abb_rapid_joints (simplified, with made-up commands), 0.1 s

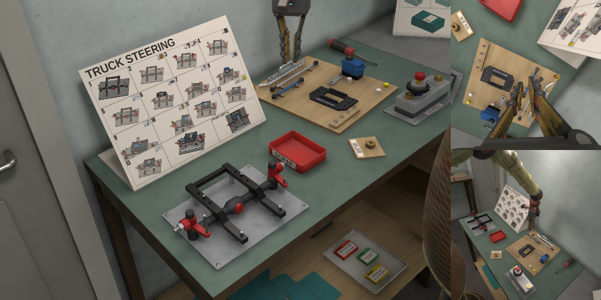R joints 0 37 28 71 0 44 52, 705 7 1030, -1 0 -100, 78 62 -1, 13. Torso joints 415. Base. Camera -200 773 1621, 68 -40 -61, -55 -83 -7
MoveAbsJ [-0.4,36.9,28.2,71.1,0.3,44.3,51.8], v10, fine, tool0;
g_MoveTo 12.5;
Set_torso [414.7];
Set_base [0.0,0.0,0.0];

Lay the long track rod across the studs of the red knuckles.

MoveAbsJ [2.0,40.7,26.1,66.6,0.2,46.4,58.9], v300, fine, tool0;
Set_base [0.1,0.0,0.0];
